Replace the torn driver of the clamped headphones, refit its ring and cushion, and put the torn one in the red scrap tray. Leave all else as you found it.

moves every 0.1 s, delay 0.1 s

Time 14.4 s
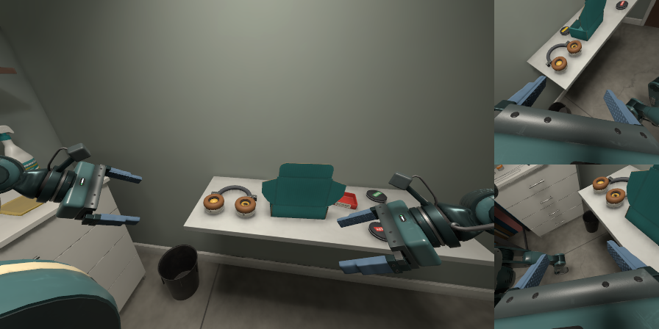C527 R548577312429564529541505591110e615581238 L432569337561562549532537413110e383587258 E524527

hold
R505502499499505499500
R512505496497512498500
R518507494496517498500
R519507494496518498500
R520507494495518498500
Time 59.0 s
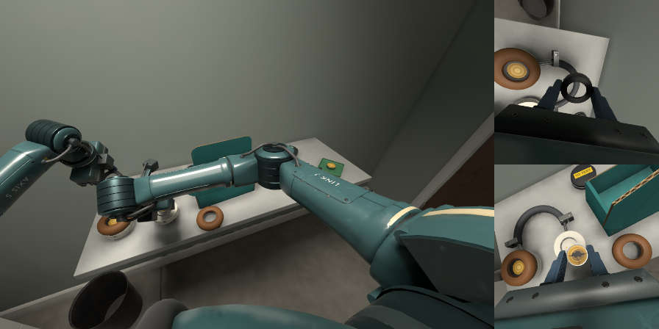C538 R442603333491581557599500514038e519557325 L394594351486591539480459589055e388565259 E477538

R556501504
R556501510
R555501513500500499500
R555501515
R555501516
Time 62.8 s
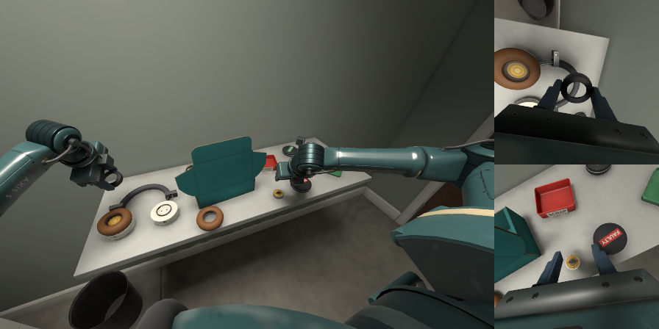C538 R537605368495582557600500508055e607548308 L394594351486591539480459589055e388565259 E477538

R549499530500509500500
R548500530500509500500
R548500529500508500500
R548500529500508500500
R549500530500509499500
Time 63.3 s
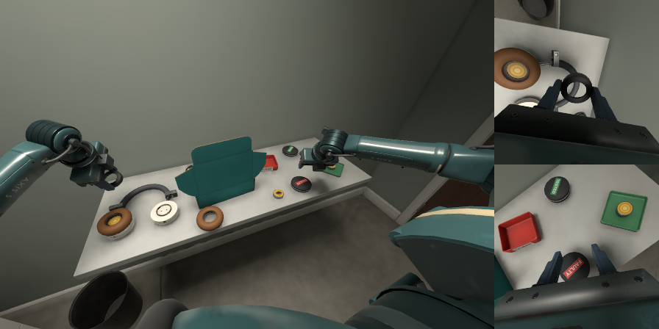C538 R565605385505582557600500490055e613545300 L394594351486591539480459589055e388565259 E477538

R548500530501509499500
R547500529501509500500e499497503
R547503528500509500500
R545506528500508500500
R534515520500507500500
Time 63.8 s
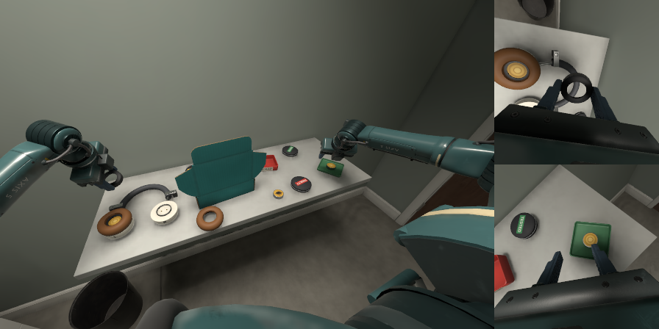C538 R588606399514582555597500476055e612545301 L394594351486591539480459589055e388565259 E477538

R518522510
R506518503500502499500
R501508501
R499501500
hold
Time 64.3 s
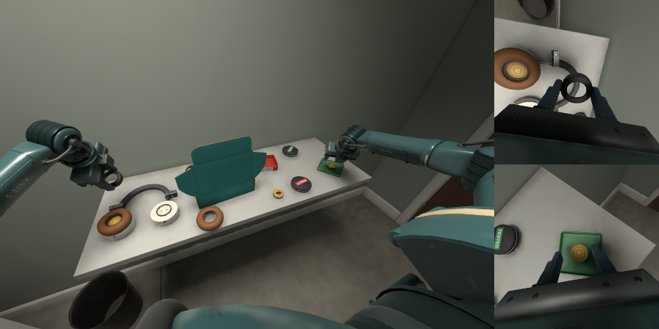C538 R595613403517582555596500471055e610547305 L394594351486591539480459589055e388565259 E477538

R500501500
R501506502
R502513504
R502517504
R501516502
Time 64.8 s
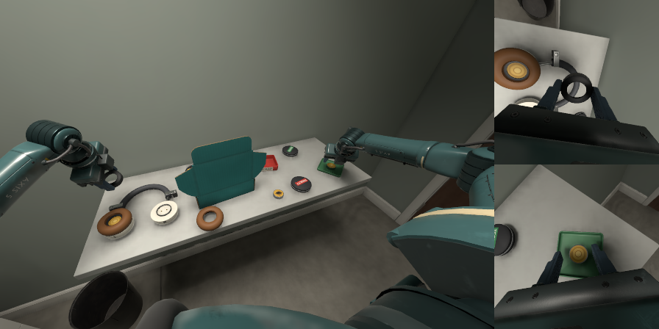C538 R596616404517582554596500470055e609548305 L394594351486591539480459589055e388565259 E477538

R501511501
hold
R499501500
hold
R500500500500500500478
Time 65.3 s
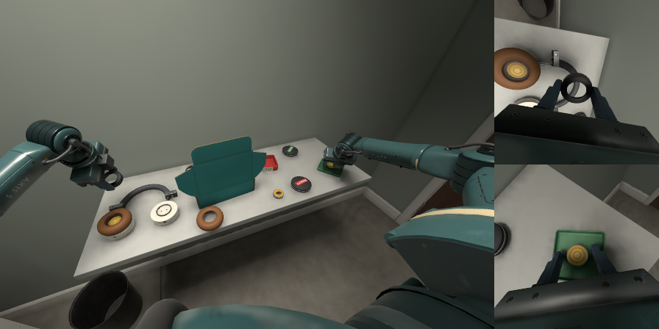C538 R596620405517582554596500470055e607550307 L394594351486591539480459589055e388565259 E477538

R500500500
hold
hold
hold
R500491500
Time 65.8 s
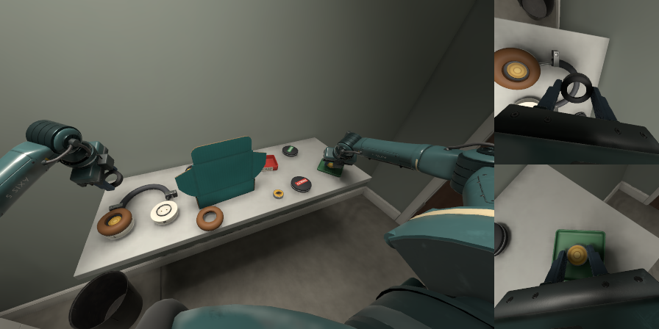C538 R596620405517582554596500470038e607550307 L394594351486591539480459589055e388565259 E477538

R500479500
R495467497501498500500
R489460492500497500500
R476469484500497500500
R463484476500497500500
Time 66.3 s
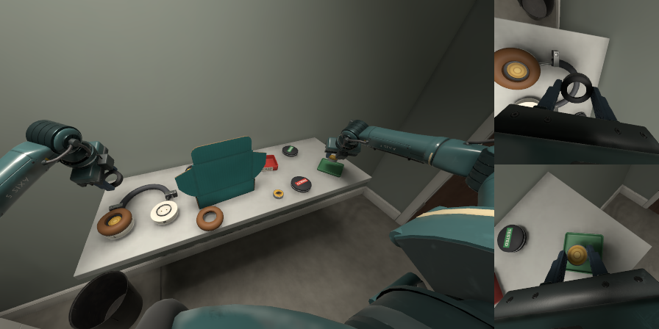C538 R593606403516582555596500473038e610547304 L394594351486591539480459589055e388565259 E477538

R456496470500496500500
R455500469500496500500
R455501469499497500500
R455501470499497501500e497499505
R455501470500496501500e495497507
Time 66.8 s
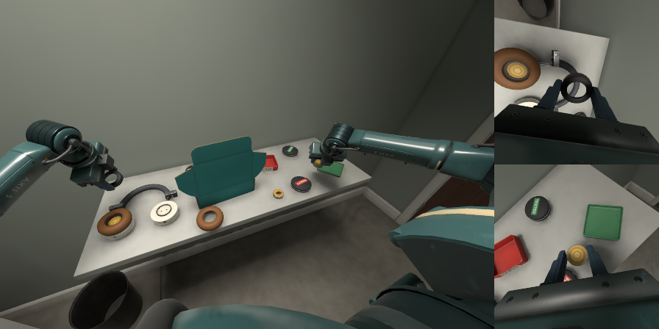C538 R569604387512582556598500479038e613545301 L394594351486591539480459589055e388565259 E477538

R455500470500496500500e493500509
R455500469499496500500
R455501470499497500500
R454500471500497500500
R453500472500496500500
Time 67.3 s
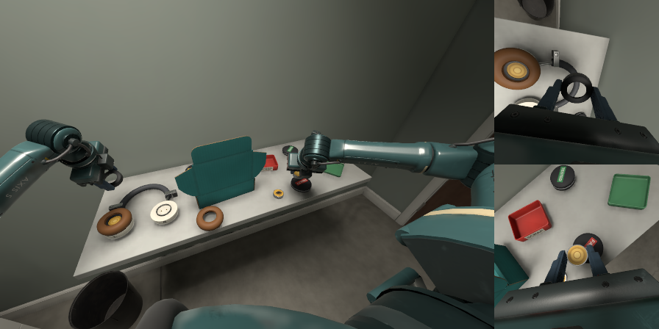C538 R545603371508582557599500485038e608546306 L394594351486591539480459589055e388565259 E477538

R453500473500496500500
R453501474500497500500
R453500475500497500500e465506526
R452500476500496500500
R451500477499496500500
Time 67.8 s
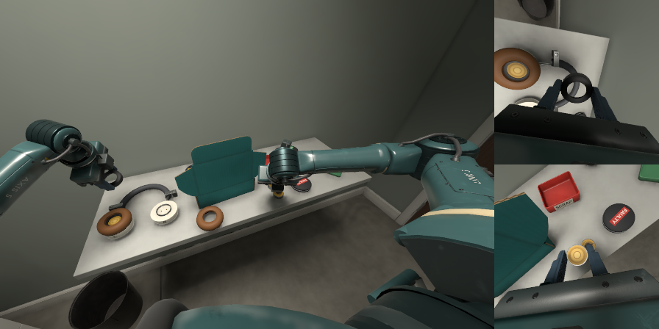C538 R520603357505582558600500492038e594550318 L394594351486591539480459589055e388565259 E477538

R450500478499496500500
R450500479500497500500
R450500480500497500500e449505516
R450500481500496501500
R449500481500496501500
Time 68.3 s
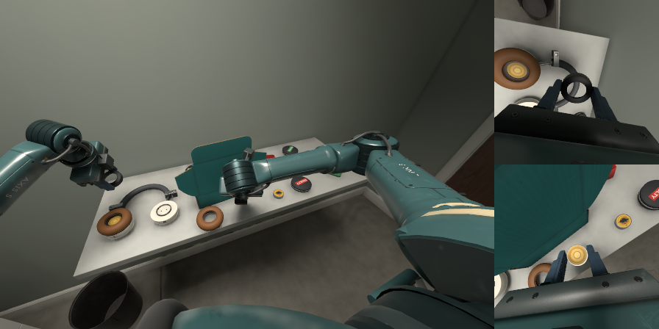C538 R490604345501582557600500499038e564555331 L394594351486591539480459589055e388565259 E477538

R449500481500496500500
R448500482500496500500e446499501
R448500483500496500500e447488499
R449500484500497500500e449490495
R448500486500497500500
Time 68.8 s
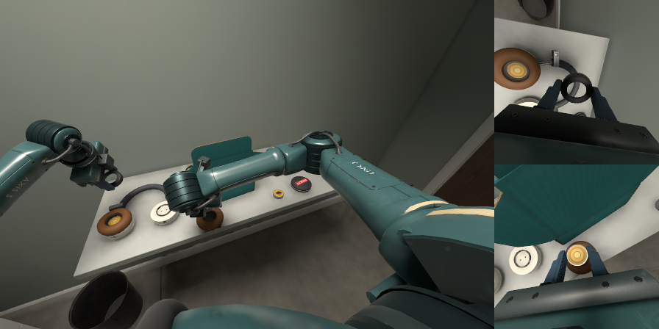C538 R463604336497582557600499505038e535553331 L394594351486591539480459589055e388565259 E477538

R447500487500496501500
R446499491500496501500
R447500496500496501500
R455502510501496501500
R467505525501496501500
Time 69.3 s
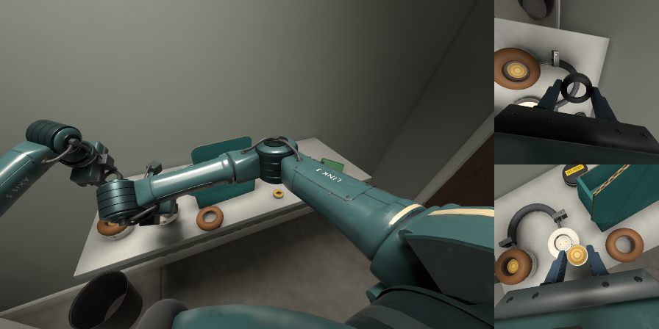C538 R436604333494582557599500512038e512554322 L394594351486591539480459589055e388565259 E477538

R481511527
R491517517
R498514507500499500500
R500507503
hold
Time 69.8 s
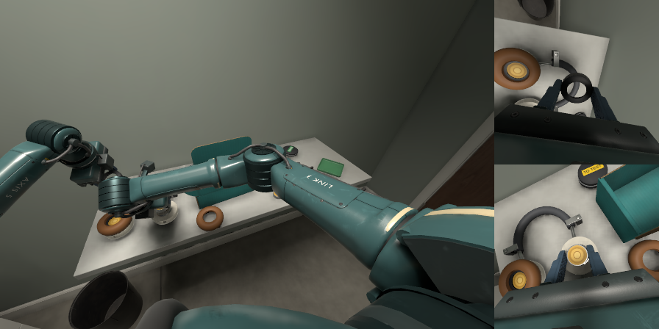C538 R430610340492582557599500514038e509556320 L394594351486591539480459589055e388565259 E477538

hold
R501502498494500499500
R501504497489500498500
R501506498490500499500
R500505500494500499500
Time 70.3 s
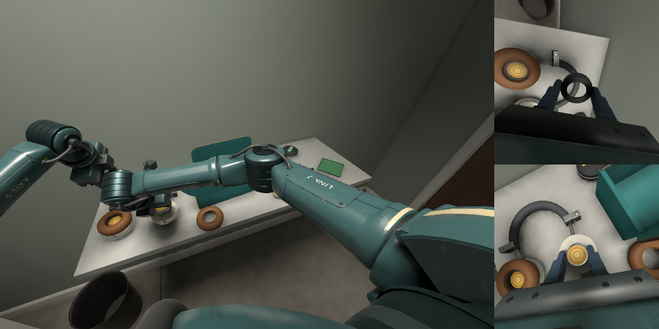C538 R431612340493588547599500514038e509557320 L394594351486591539480459589055e388565259 E477538

R500504501
R499501502499500500500
R499500503
R500500503501500500500
R500501502505500501500
